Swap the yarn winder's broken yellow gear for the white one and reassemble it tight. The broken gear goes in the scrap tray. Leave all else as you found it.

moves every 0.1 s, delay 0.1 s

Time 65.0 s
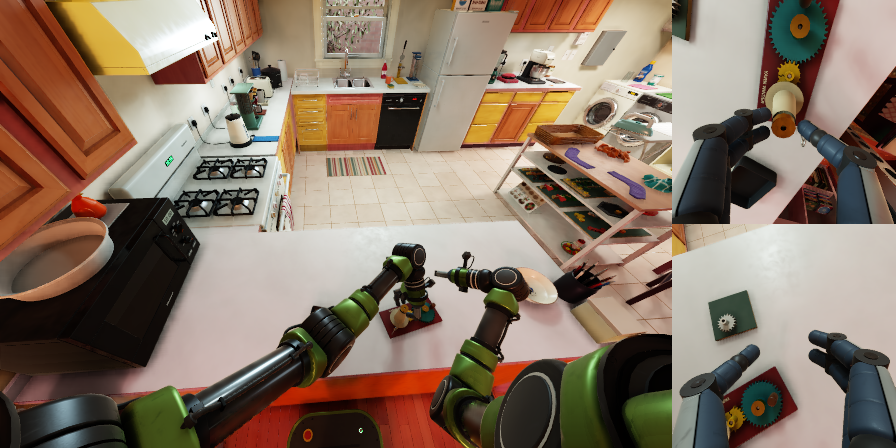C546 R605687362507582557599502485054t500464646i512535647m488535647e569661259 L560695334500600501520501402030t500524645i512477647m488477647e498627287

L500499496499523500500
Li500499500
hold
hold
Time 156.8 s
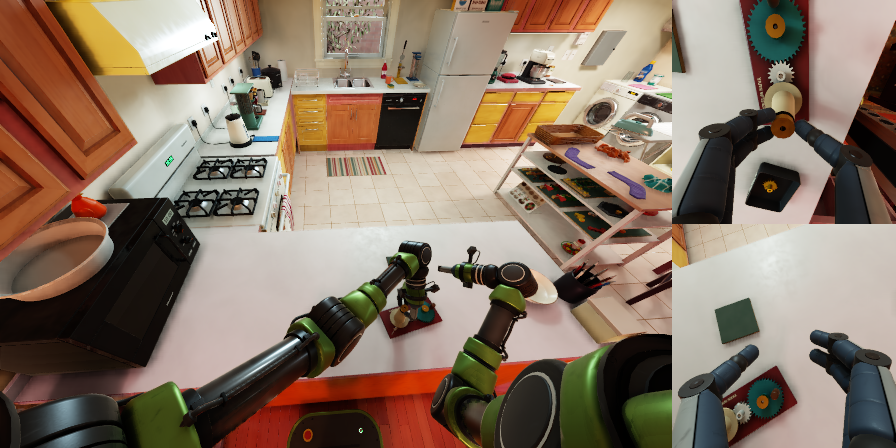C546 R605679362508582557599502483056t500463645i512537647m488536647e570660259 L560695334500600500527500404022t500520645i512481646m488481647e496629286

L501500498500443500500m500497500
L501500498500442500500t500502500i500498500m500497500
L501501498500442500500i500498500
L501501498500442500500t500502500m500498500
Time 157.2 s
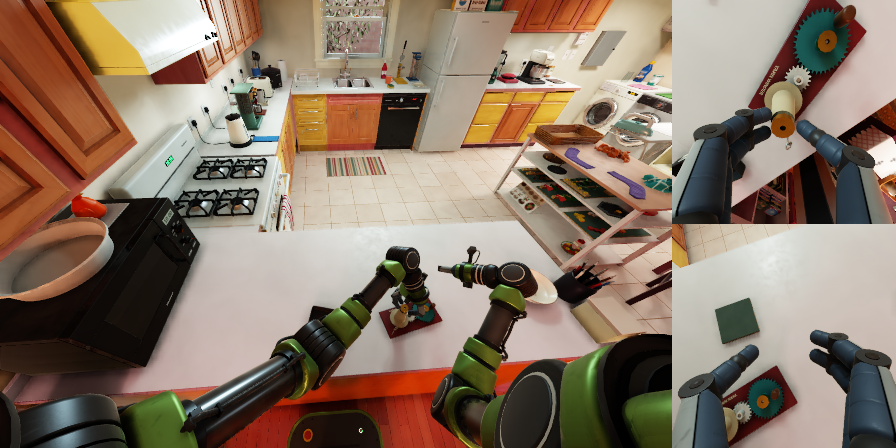C546 R605679362508582557599502483056t500463645i512537647m488536647e570660260 L560695334499600500582501443028t500523645i512478646m488478647e488641278

L501501498500443500500
L501501499501443500500
L501501499501443500500
L502501499501446499500
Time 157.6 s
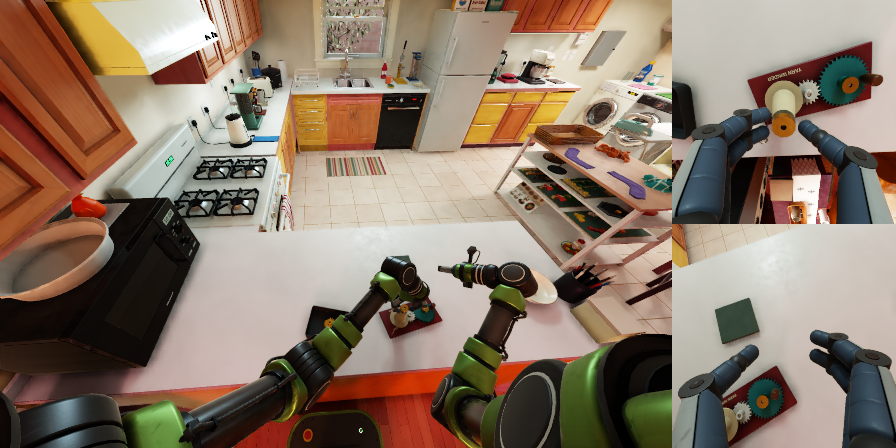C546 R605679362508582557599502483056t500463645i512537647m488536647e570660260 L560695334499600500600501510031t500525645i512477646m488477647e483648270

L502501499501462499500
L502501499
L502501499500494500500
hold
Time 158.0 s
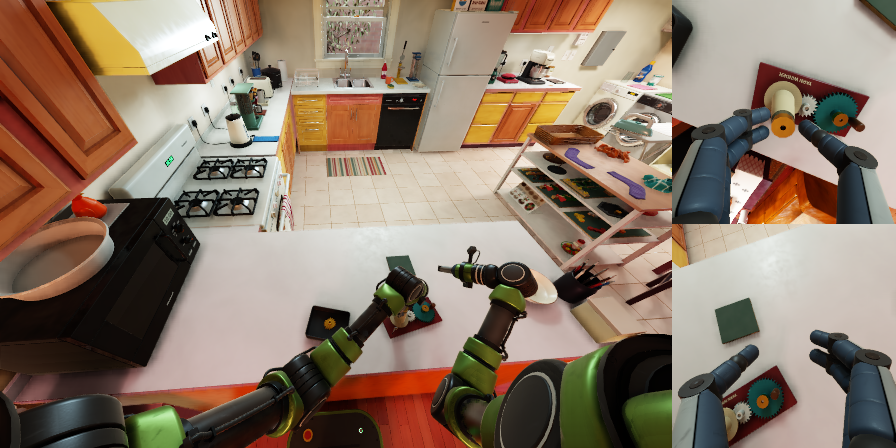C546 R605679362508582557599502483056t500463645i512537647m488536647e570660260 L560695335500600501587499549031t500525645i512477646m488476647e483650267

hold
L501501498500501501500t500497500i500503500m500504500
L500501498500502501500t500496500i500504500m500505500
L501501498500506500500m500505500
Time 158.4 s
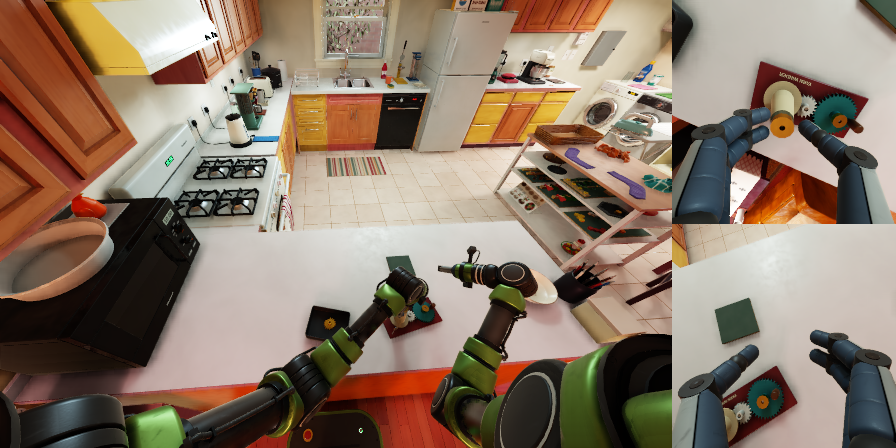C546 R605679362508582557599502483056t500463645i512537647m488536647e570660260 L560695334500600500587500549028t500523645i512478646m488478647e483649267

L501501499500512500500t500496500i500504500m500505500
L501501499500530500500t500496500i500504500
L501501499500548501500t500498500i500501500
L501500498500561500500t500494498i500504499m500505498
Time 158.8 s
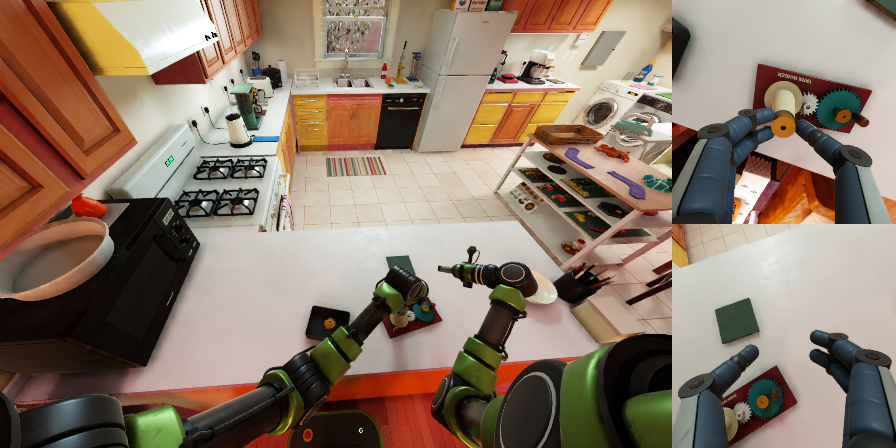C546 R605679362508582557599502483056t500463645i512537647m488536647e570660260 L560695334499600500596501529020t500520645i512483646m488483647e483648269

L502500498500566500500t500489495i500508497m500509496
L501500498499567499500t500486494i500509496m500510496
L501500498499568499500i500508497
L501500499499568499500i500509497m500509497
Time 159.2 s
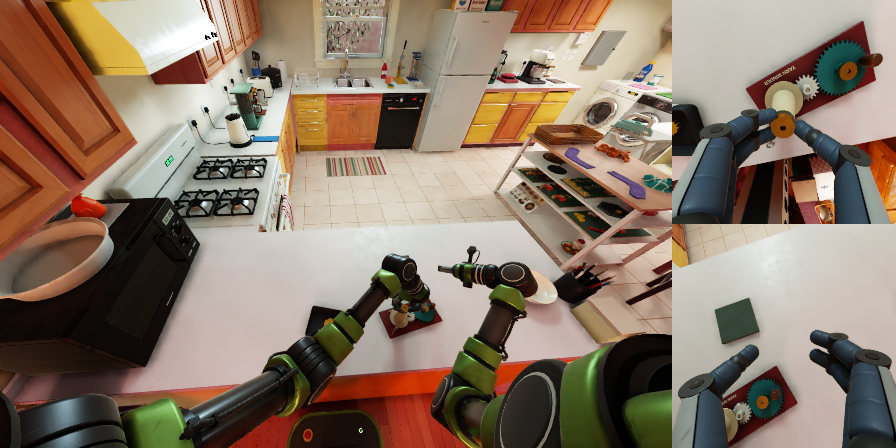C546 R605679362508582557599502483056t500463645i512537647m488536647e570660259 L560695334499600500588501453015t500518644i512485645m488485646e488641278

L501499498500568500500
L501499498500567500500t500488496
L501499498499564500500
L500499497499545501500
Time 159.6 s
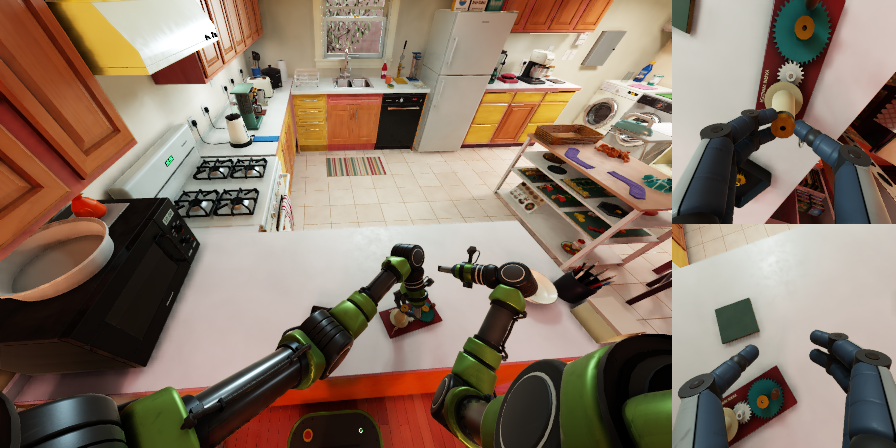C546 R605679362508582557599502483056t500463645i512537647m488536647e570660260 L560695334500600501526501403015t500517644i512485645m488485646e499626288

hold
L501499497500507501500
hold
hold
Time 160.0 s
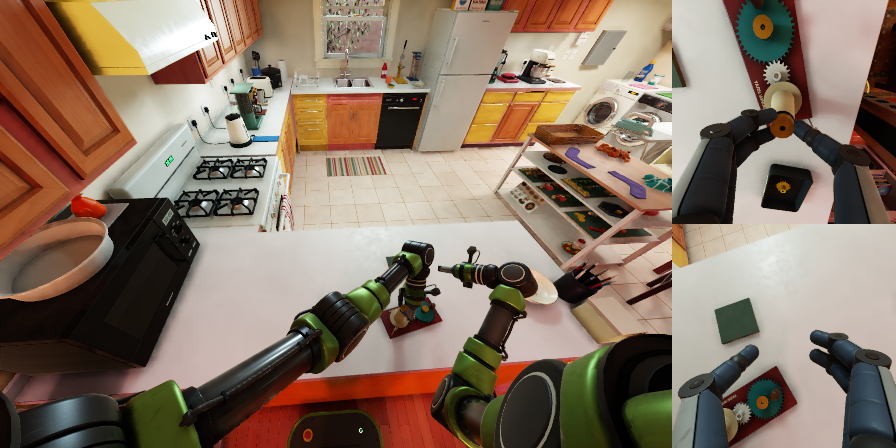C546 R605679362508582557599502483056t500463645i512537647m488536647e570660259 L560695333500600499496499400015t500517644i512484646m488485646e503620289

hold
L501499498501498500500t500491497i500507497m500508497
L501500498501493500500t500497499i500503499m500503499
L501500499501477500500t500501500i500499500m500499500
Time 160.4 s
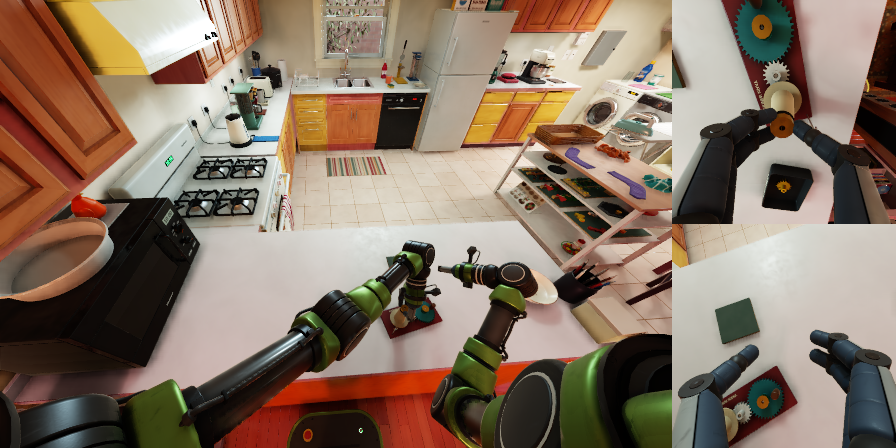C546 R605679361508582557599502483056t500463645i512537647m488536647e570660259 L560695333500600500497500400016t500517644i512484646m488485646e502621289

L502500499501460500500t500502500i500498500m500498500
L501500499501447500500t500503500i500497500m500497500
L501500499500443500500t500504500i500496500m500496500
L501501498500442499500i500496500
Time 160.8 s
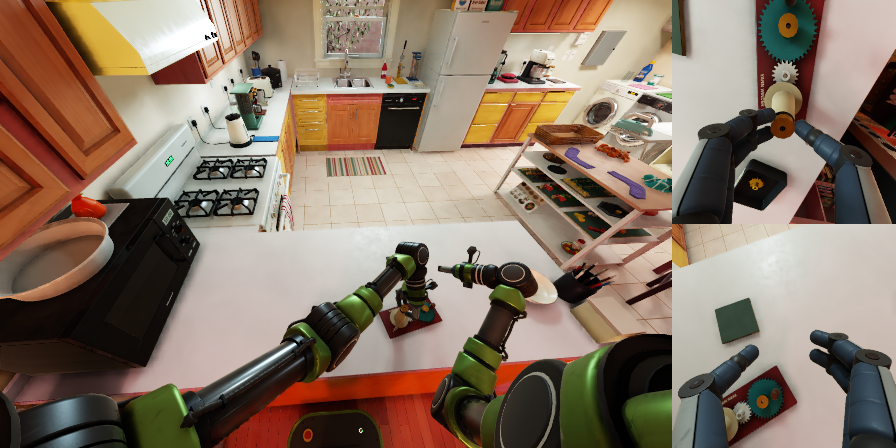C546 R605679362508582557599502483056t500463645i512537647m488536647e570660260 L560695334499600501543501410022t500520645i512482646m488482646e494633284

L501501498500443499500
L501502498500443500500i500498500m500497500
L501501499500443500500t500501500
L501501499500442500500t500502501i500498501
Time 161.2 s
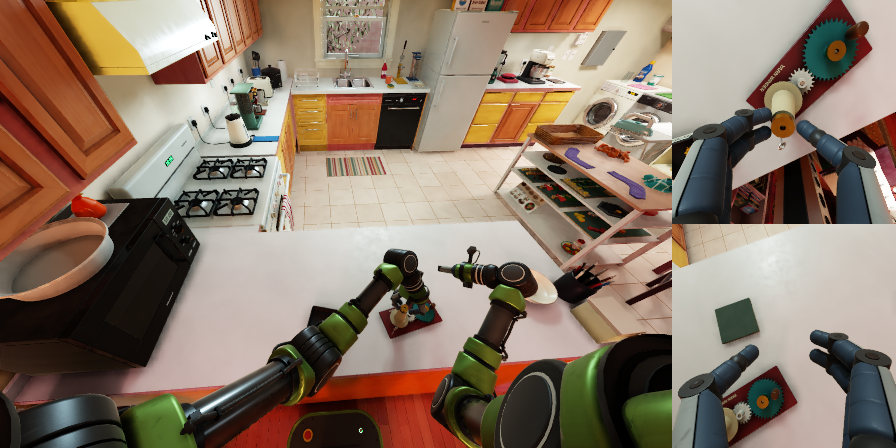C546 R605679362508582557599502483056t500463645i512537647m488536647e570660260 L560695334499600500591501458028t500523645i512478646m488478646e486644276

L501501499500442500500
L501501499501442500500m500499500
L502501499501446500500
L502500498501462499500
